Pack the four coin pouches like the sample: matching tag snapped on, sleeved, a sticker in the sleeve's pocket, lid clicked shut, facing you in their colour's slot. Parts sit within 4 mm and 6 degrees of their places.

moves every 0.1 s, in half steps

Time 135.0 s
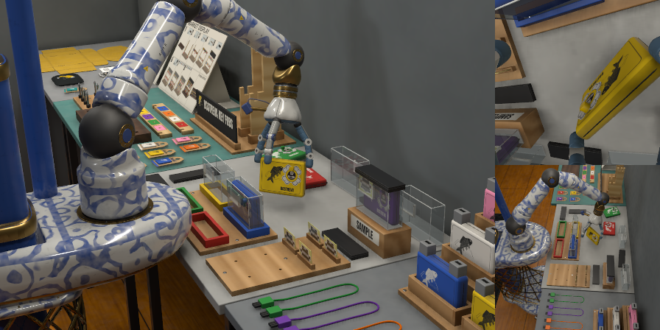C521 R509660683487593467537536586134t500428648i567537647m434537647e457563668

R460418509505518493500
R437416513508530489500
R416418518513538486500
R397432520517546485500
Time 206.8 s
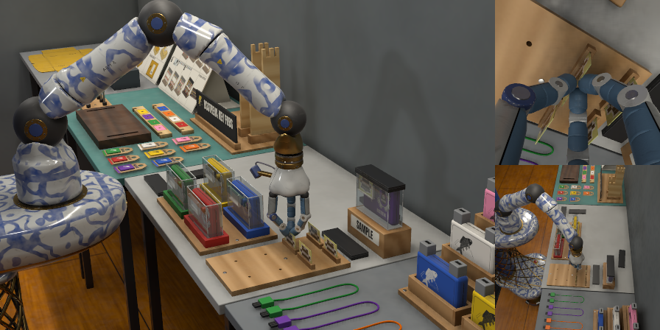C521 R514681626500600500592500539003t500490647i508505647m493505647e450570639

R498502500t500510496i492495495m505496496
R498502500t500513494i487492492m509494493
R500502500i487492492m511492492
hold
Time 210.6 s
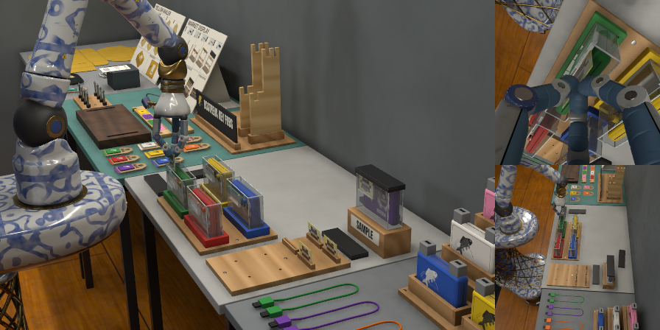C521 R444659696494598482592513538000t500493647i506505646m494505646e405543664

R492510499496500497500
R495512503492500497500
R497512506492500497500
R499512504494500497500m510493493
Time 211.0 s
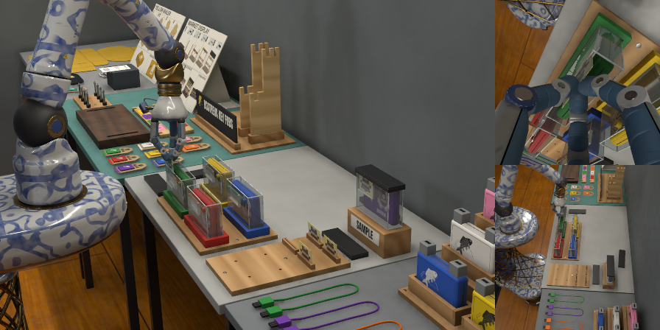C521 R442662696496598478592512538000t500493647i506505646m494505646e405544667

R499508504504500501500
R499506504515500507500
R501504496525502508500
R502506488527502507500
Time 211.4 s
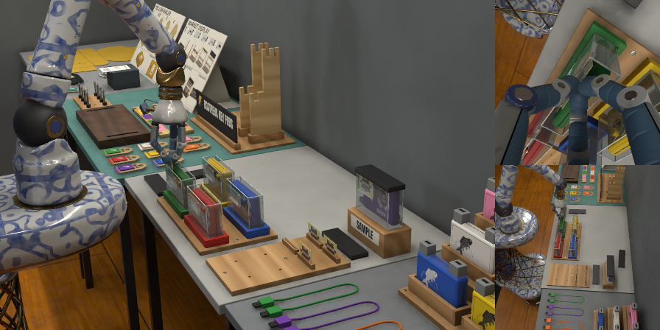C521 R442664697493599488592512538000t500493647i506505646m494505646e407543664

R502506488520500499500
R499506494511500494500m511492493
R498504500505500495500
hold
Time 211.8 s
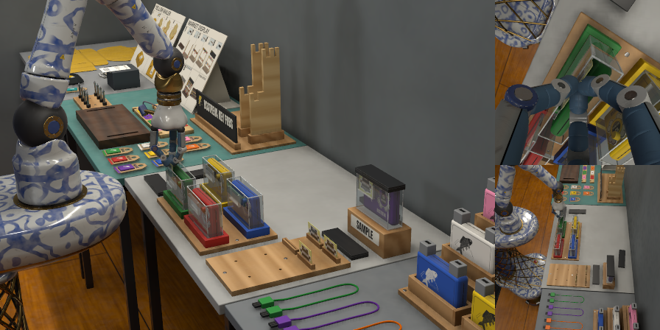C521 R442665696495600498592506539000t500493647i506505646m494505646e406542660

R500500500
hold
R498500500500500498500t500508496i491494495m508494495
R498500498503500492500t500503498i497498498m503498498
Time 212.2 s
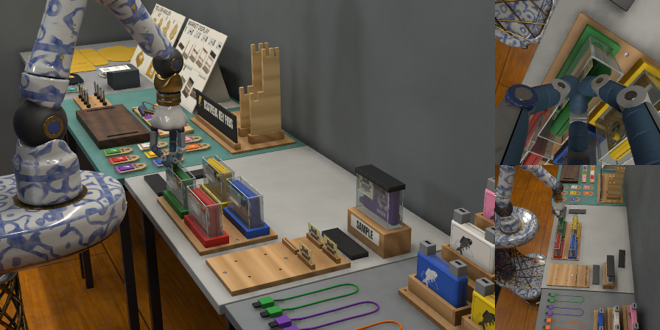C521 R442665696495600498592505539000t500493647i506505646m494505646e405542660

R499500496508500487500t500499500i501500500m499500500
R499498494511498484500t500499500i501501500m499501500
R499498494511498486500t500499500i502501500m498501500
R498498498508500491500t500498500
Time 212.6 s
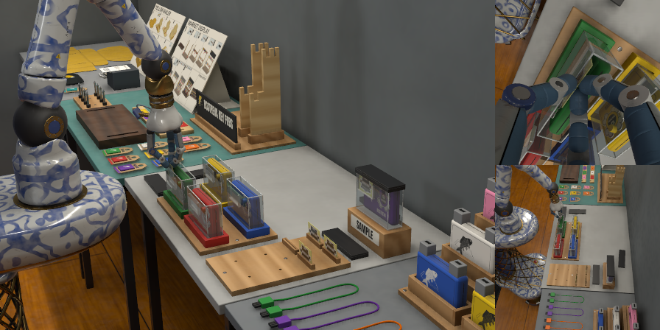C521 R442665695506600506591492540003t500490647i508506647m492506646e401539656

Rt500494500i505502500m495502500
R500498500t500489499i510505500m490505500
Rt500489499i511505500m489505500
Rt500492500
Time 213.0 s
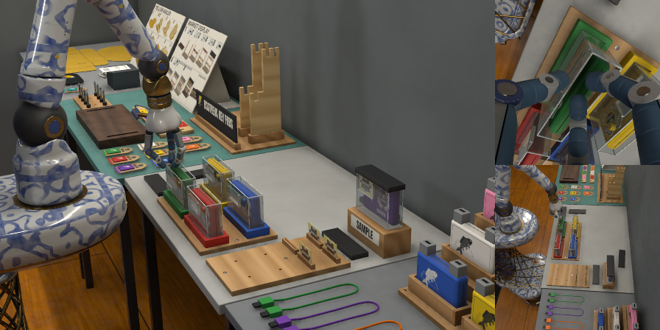C521 R442665695507599507591491540022t500480646i515510646m484510646e400539656

hold
R502498498
R507484495
R518470487
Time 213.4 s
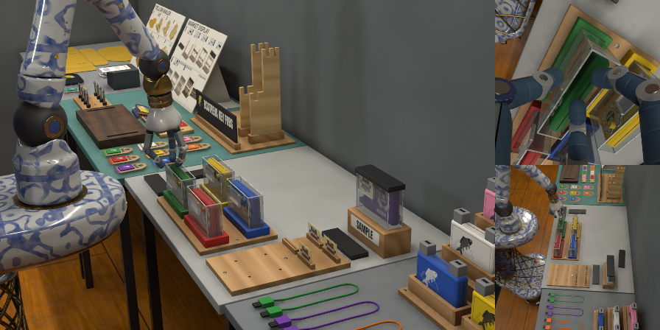C521 R443663694507600507591491540030t500477647i520512646m480512646e400539655

R544466467498500502500
R572470447
R590478436498500502500
R595486431498500502500
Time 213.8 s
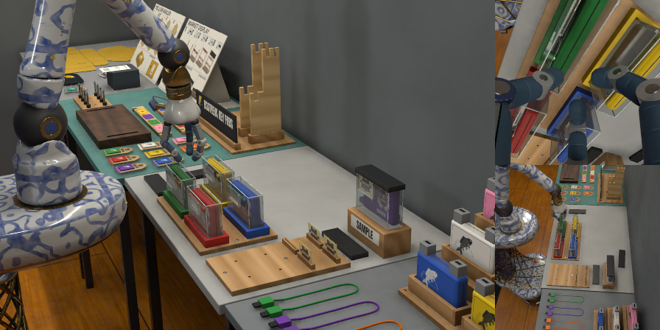C521 R455657686506600506591492540030t500477647i520512646m480512646e402538651

R597492432498500502500
R599494430496500501500
R597498430496502501500e560524506
R597502430498502502500e564528505
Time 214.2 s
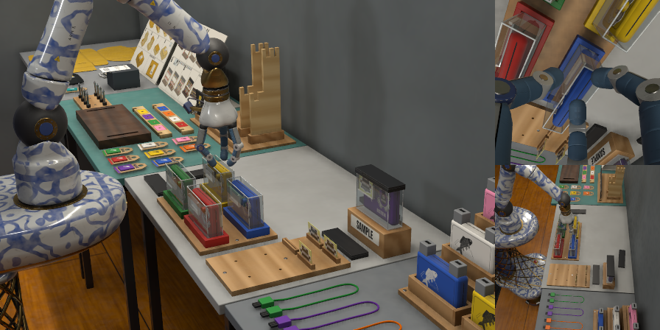C521 R477655670504600504592495540030t500477647i520512646m480512646e415543651

R597506432498500502500
R597510430
R597512430498500500500
R597516432496502501500
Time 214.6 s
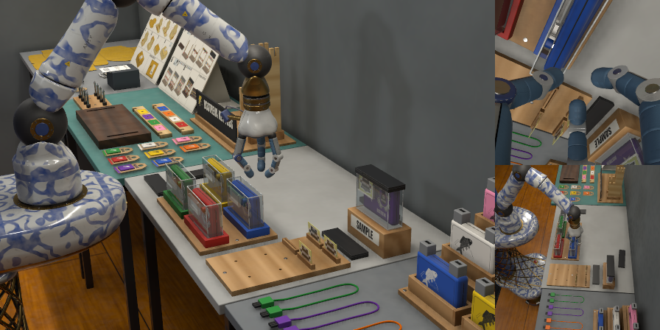C521 R498657654502600503592497540030t500477647i520512646m480512646e431552649

R595524433
R592532435498500500500
R586544440498500500500
R574554448
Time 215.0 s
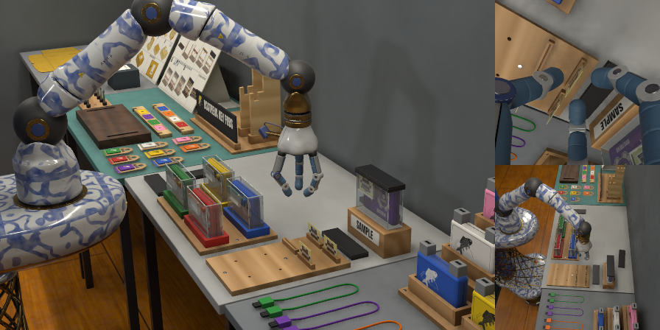C521 R521664637499600501592500540030t500477647i520512646m480512646e448567644

R549552466
R525544486
R509524497
hold
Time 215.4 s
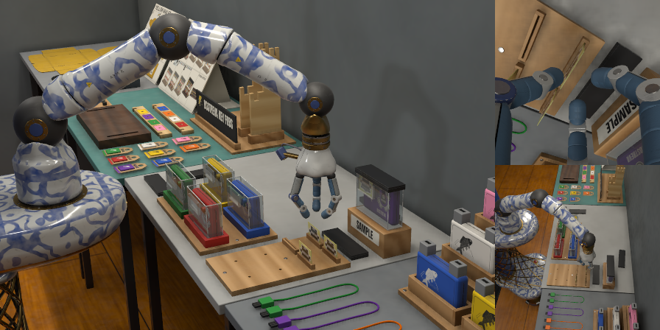C521 R529674632500600500592500539030t500477647i520512646m480512646e455577641

R500500502
hold
hold
hold
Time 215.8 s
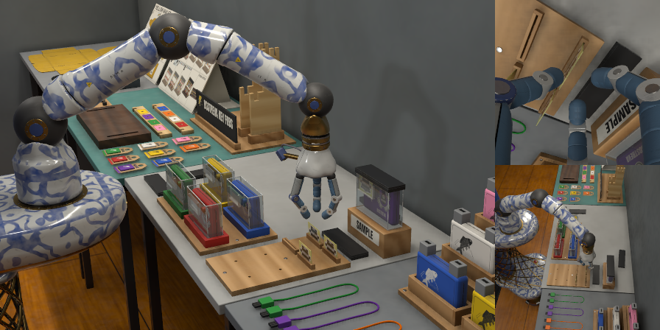C521 R529674633500600500592500539030t500477647i520512646m480512646e455577641

R498508498t500506500i496497500m504498500
R499516496
R499522496500500502500t500506500i496497500m504498500
R498524498t500506500i496498500m504498500
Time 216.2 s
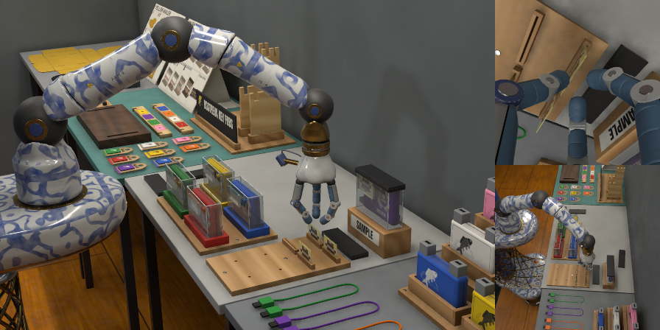C521 R528678632499600500592501539020t500483647i516509647m484510646e456578641

R498520500t500505500i496498500m504498500
R498516500t500506500i496498500m504497500
R498510500t500506500i495498500m504497500
R498506498t500506500i495497500m504497500
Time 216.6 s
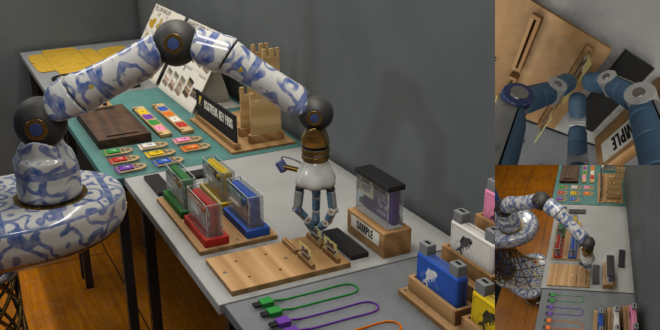C521 R528681632499600500592501539008t500491647i511507647m488507647e457580641

Rt500506500i495497500m504498500
R498502500t500501500i495497500m505497500
Rt500500499i499499500m505497500
R500502500m505496499
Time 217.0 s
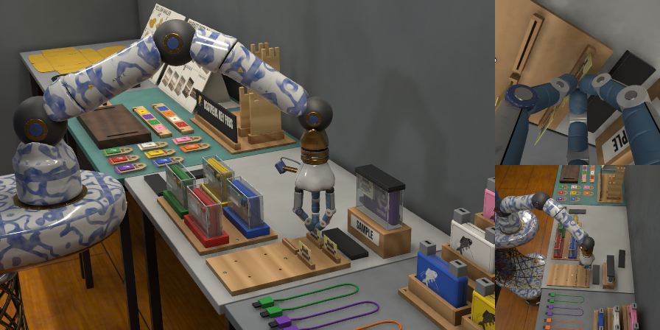C521 R528681632499600500592501539003t500491648i508506648m493505648e457580641

R500502500t500506498i496496498m503497498
R498504500t500510496i490494495m507495495
Rt500513494i486492491m511493492
Rt500512493i487491491m512492491
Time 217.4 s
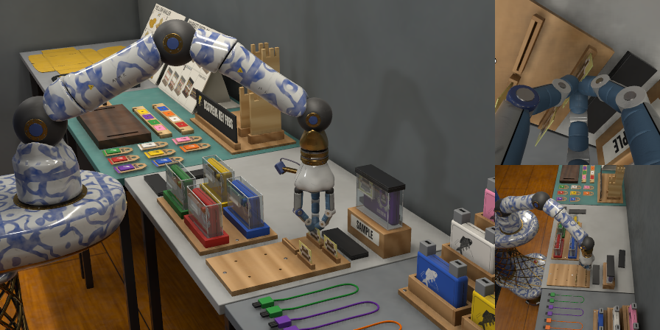C521 R528681632500600500592500539000t500493647i506505647m494505647e457580641

Rt500512494m511492492
R500502500
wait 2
R500478500
R495450507
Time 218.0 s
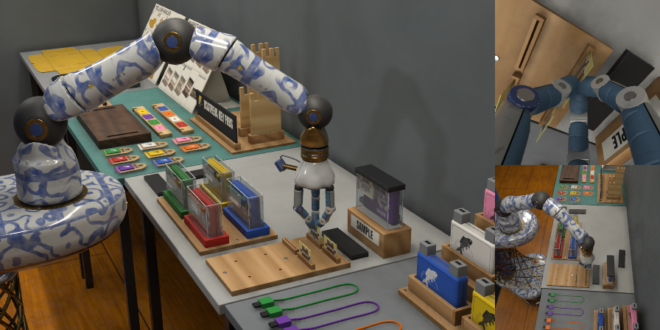C521 R527678632499600500592501539000t500493647i506505647m494505646e456579640

R476430530498500500500
R454422557496500501500
R438428577493500503500
R430440587493500503500
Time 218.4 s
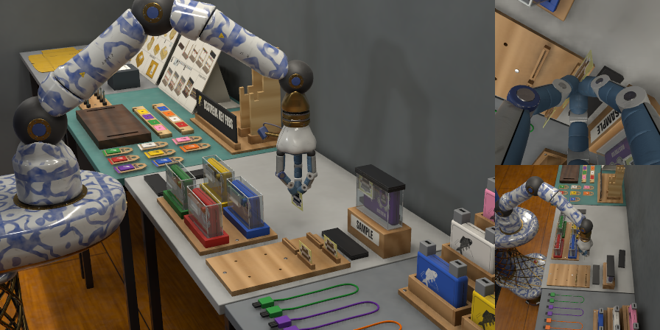C521 R517663645499600496592502539000t500493647i506505647m494505646e446565648

R425452593493500503500
R422460596493500505500
R422466598493502505500
R420470598493502505500
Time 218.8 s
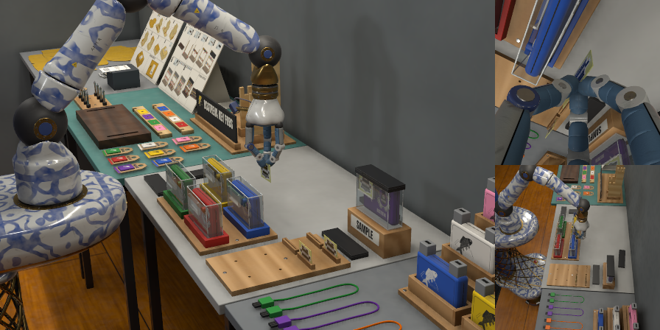C521 R502655663498600492592505539000t500493647i506505647m494505646e432554658

R420474598493500505500
R420480600493500503500
R420486600493500503500
R420490600493500505500
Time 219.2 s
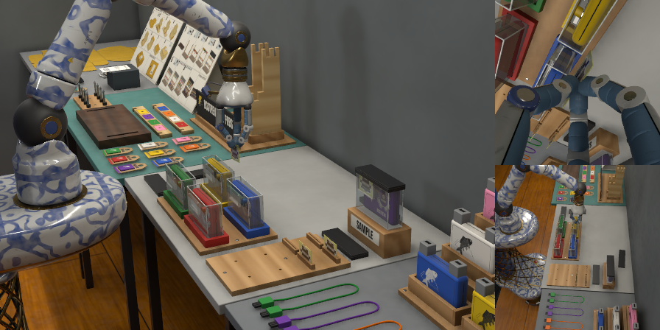C521 R484650685496599487592509538000t500493647i506505647m494505646e421550665

R424498597493500505500
R430510589495500503500e472506542
R448522564498500502500
R469526537498500502500
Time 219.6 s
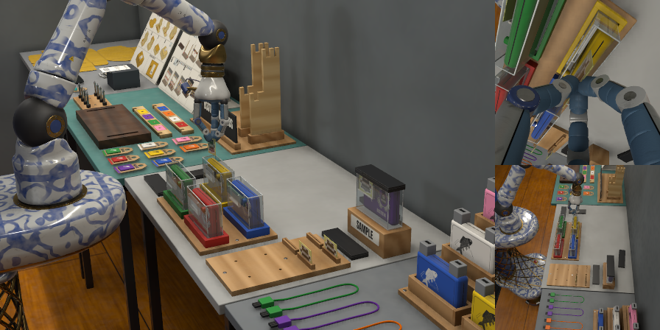C521 R468653705494598482592512538000t500493647i506505647m494505646e415551674

R487518514
hold
R500500500
Ri489491493
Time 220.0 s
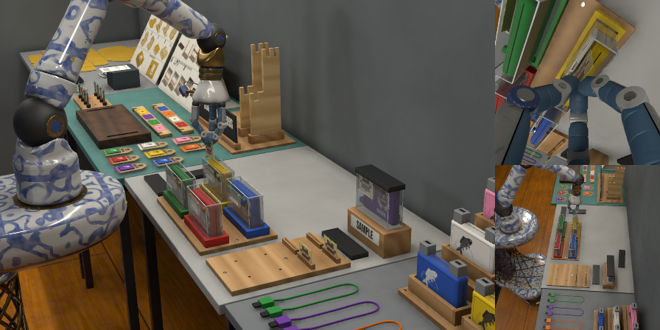C521 R467655706494598482592513538000t500493647i506505647m494505646e415552675

hold
R500508500502498500500
R498518500502496498500
R498520498
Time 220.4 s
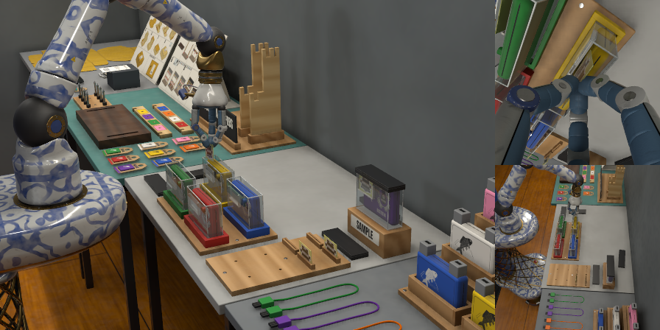C521 R467657706495598483591512540000t500493647i506505647m494505646e415552676

R498516498
R494512497
R489508496
R490508498496500499500
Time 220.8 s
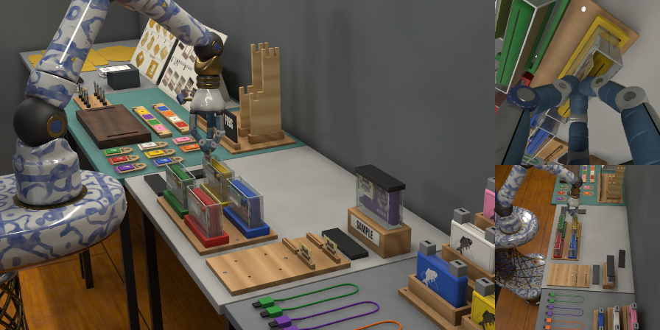C521 R465660705495598482591512539000t500493647i506505647m494505646e415552676

R496512501492500497500
R499514504490498496500
R499512506
R499508506504500501500
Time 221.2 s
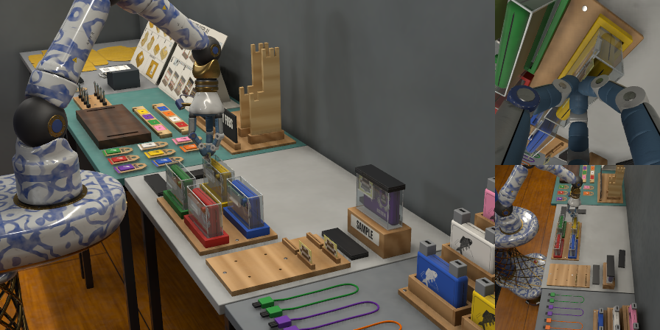C521 R465663706497598478591512540000t500493647i506505647m494505646e415554679

R497504504515502505500
R499504494525502508500
R502506488527502509500
R502506490520500499500
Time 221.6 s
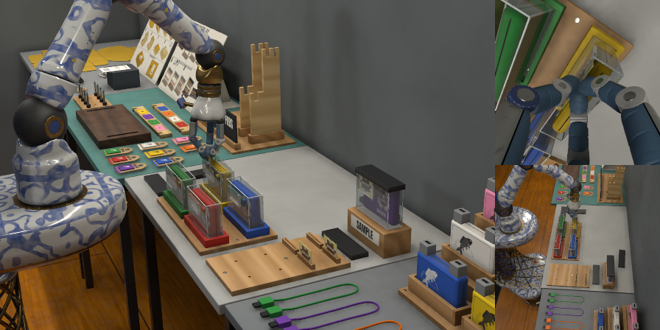C521 R465664705492600495591510540000t500493647i506505647m494505646e418552673

R499506494512500492500
hold
Rt499512493i489490492m510492493
hold
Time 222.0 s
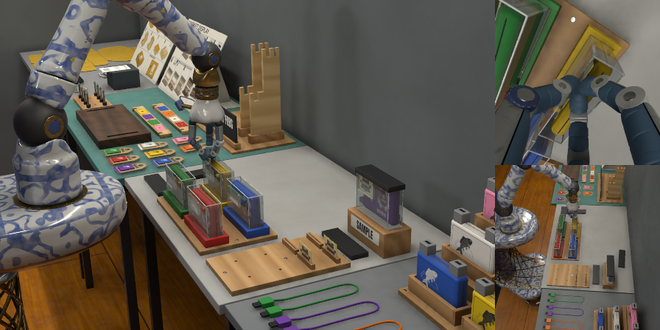C521 R465665705495600498591505540000t500493647i506505647m494505646e417550671

R500500500
Rt500509495i492492494m508494495
R502500498498500502500t500503498i497497498m503498498
R503500496497502504500t500499500i501500500m499500500
